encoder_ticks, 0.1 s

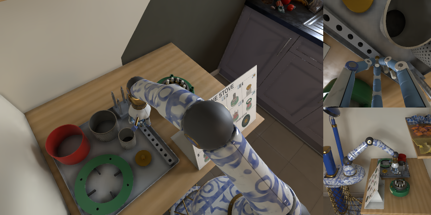R joints -20 48 -20 82 19 53 -18, 597 69 908, -1 0 -100, 98 21 -1, 10, tips 0 -13 147, 11 6 147, -12 7 147. Torso joints 571. Base. Camera 264 264 1636, 39 -37 -84, -62 -78 5
1822,2598,1823,2985,2261,2652,1848,10,0,-13,147,11,6,147,-12,7,147,571,0,0,2048

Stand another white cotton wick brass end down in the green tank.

1822,2598,1824,2985,2261,2651,1847,0,0,-7,144,2,1,142,-4,2,142,571,0,0,2048
